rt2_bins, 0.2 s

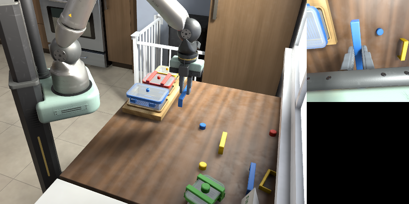R 410 -295 149, 0 -1 -100, 72 -70 1, 15. Base. Camera -36 -1087 686, 31 78 -55, 93 -37 1

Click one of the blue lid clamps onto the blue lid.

0 107 167 127 128 128 127 255 128 128 128
